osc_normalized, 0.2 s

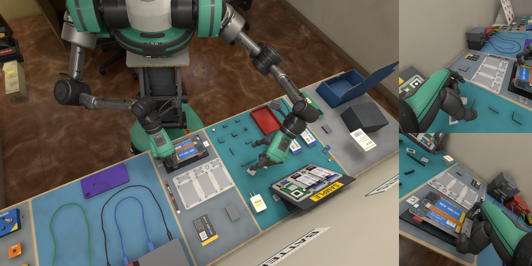R 497 44 28, -1 9 -100, 93 36 2, 25, tips 17 20 106, 18 76 107, 7 45 64, -11 43 57, -22 41 52. L 548 337 91, -12 -43 -89, -95 31 -2, 52, tips 15 -1 124, 15 -92 125, 6 -44 74, -10 -40 66, -21 -39 59. Base. Camera 800 83 754, -47 9 -88, 9 99 6

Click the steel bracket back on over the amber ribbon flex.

[0.006, 0.004, 0.045, 0.000, 0.000, 0.000, 0.47, -0.012, -0.063, 0.013, -0.006, 0.081, 0.019, 0.000, 0.000, 0.000, 0.000, 0.000, 0.000, 0.000, 0.000, 0.000, 0.000, 0.000, 0.000, 0.000, 0.000, 0.000, -0.08, 0.000, 0.000, 0.000, 0.000, 0.000, 0.000, 0.000, 0.000, 0.000, 0.000, 0.000, 0.000, 0.000, 0.000, 0.000, 0.000, 0.000, 0.000]
